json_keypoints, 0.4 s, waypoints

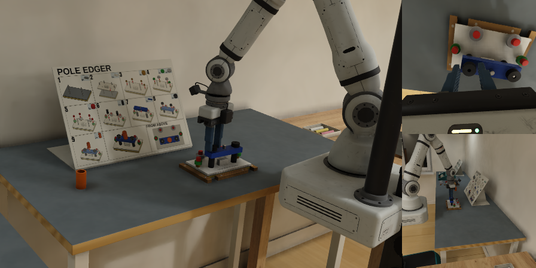R 402 198 90, 0 0 -100, 16 -99 0, 33. Base. Camera -563 1262 614, 65 -68 -33, -70 -71 8
{"arm": {"points": [401.6, 198.2, 209.6, 397.5, 224.1, 89.5, 405.9, 172.0, 89.6]}, "base": [0.0, 0.0, 0.000]}

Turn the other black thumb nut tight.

{"arm": {"points": [401.1, 198.2, 209.1, 399.7, 207.9, 89.1, 403.0, 188.2, 89.1]}, "base": [0.2, 0.0, 0.000]}
